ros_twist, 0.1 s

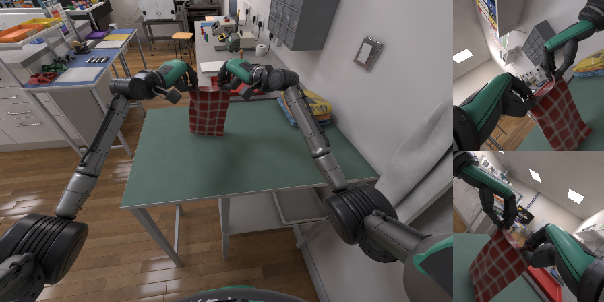R 662 -82 1134, 53 36 -77, 63 44 64, 0, tips 16 43 123, 22 55 125, 4 53 124, -13 49 122, -28 51 109. L 660 19 1138, 52 -37 -77, -62 45 -64, 0, tips 16 -42 123, 22 -57 125, 5 -56 125, -13 -51 122, -28 -54 109. Base. Head -8 45. Camera 94 -11 1422, 68 -10 -73, -14 -99 0

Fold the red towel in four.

right_twist: {linear: {x: -0.052, y: 0.001, z: -0.057}, angular: {x: 0.00, y: 0.00, z: 0.00}}
right_gripper: {position: 0.000}
right_thumb: {thumb_x: 0.000, thumb_y: 0.000, thumb_z: 0.000}
right_index: {index_x: 0.000, index_y: 0.000, index_z: 0.000}
right_middle: {middle_x: 0.000, middle_y: 0.000, middle_z: 0.000}
right_ring: {ring_x: 0.000, ring_y: 0.000, ring_z: 0.000}
right_little: {little_x: 0.000, little_y: 0.000, little_z: 0.000}
left_twist: {linear: {x: -0.056, y: 0.005, z: -0.067}, angular: {x: 0.00, y: 0.00, z: 0.00}}
left_gripper: {position: 0.000}
left_thumb: {thumb_x: 0.000, thumb_y: 0.000, thumb_z: 0.000}
left_index: {index_x: 0.000, index_y: 0.000, index_z: 0.000}
left_middle: {middle_x: 0.000, middle_y: 0.000, middle_z: 0.000}
left_ring: {ring_x: 0.000, ring_y: 0.000, ring_z: 0.000}
left_little: {little_x: 0.000, little_y: 0.000, little_z: 0.000}
cmd_vel: {linear: {x: 0.000, y: 0.000}, angular: {z: 0.00}}
head: {pan: 0.00, tilt: 0.00}
